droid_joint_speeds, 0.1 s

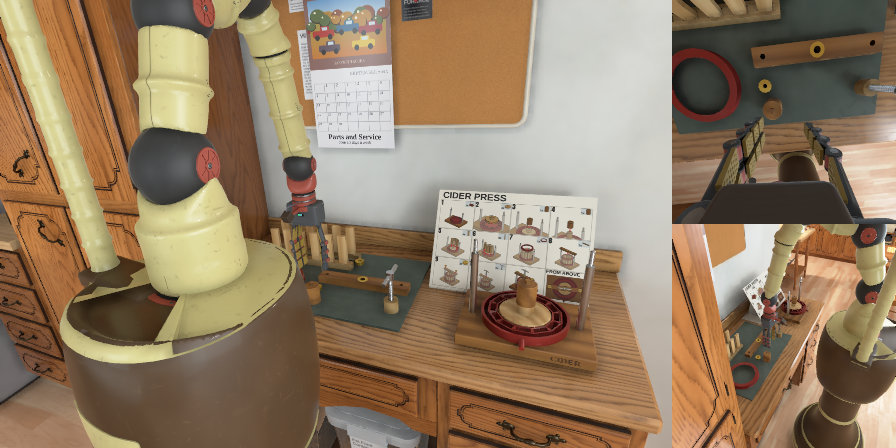R joints -14 19 46 100 -3 15 13, 461 103 154, -1 -2 -100, 8 -100 2, 64. Torso joints 415. Base. Camera -343 -541 699, 76 52 -39, 53 -84 -9

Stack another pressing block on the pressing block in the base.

[-0.11, 0.28, 0.08, -0.21, 0.01, -0.15, 0.10, 0.51, 0.000, 0.000, 0.000, 0.00]
